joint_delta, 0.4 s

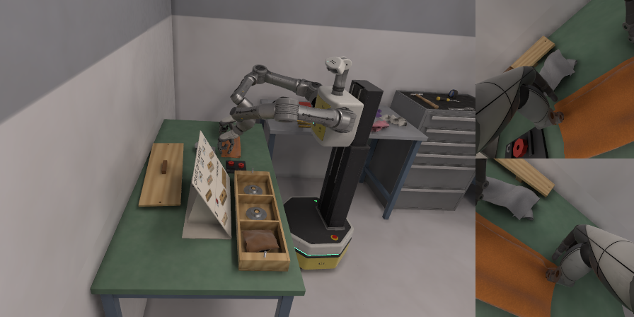R joints 90 51 -89 98 -121 66 -98, 663 -117 28, 1 0 -100, 100 -9 1, 13, tips 15 30 134, 16 72 136, 7 47 80, -11 44 72. L joints 100 46 -104 92 -113 51 -102, 680 82 29, 0 0 -100, -100 7 0, 14, tips 15 -29 134, 17 -72 136, 7 -47 80, -11 -44 72. Torso joints 608. Base. Camera 814 1566 866, -12 -85 -51, -99 10 7

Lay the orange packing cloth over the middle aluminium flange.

R522513511502532513478499t500499500i500500500m500500500r500500500 L521514510502533512472501t500500500i500500500m500500499r500500500 B500500500
